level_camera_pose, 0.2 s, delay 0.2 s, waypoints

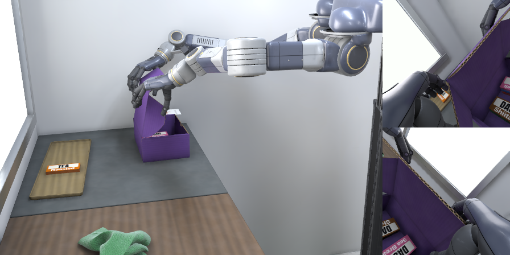R -183 416 1706, -21 95 -25, -76 -32 -57, 69, tips 18 5 125, 21 89 126, 4 89 126, -12 90 122, -27 90 109. L -141 415 1468, -29 94 15, 91 32 -27, 69, tips 18 -5 125, 21 -89 126, 4 -89 125, -13 -90 122, -27 -88 110. Base. Camera 610, -1 31 95, 100 3 0
R454604676479595475424468443069t500500500i500500500m500500500r500500500l500500500 L465604617471594515591532473069t500500500i500500500m500500500r500500500l500500500 B500500500

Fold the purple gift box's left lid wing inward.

R459606670484595473432469434069t496500500l500502500 L467605624478595520590528466069t502498500m500501501l499496499 B501500500
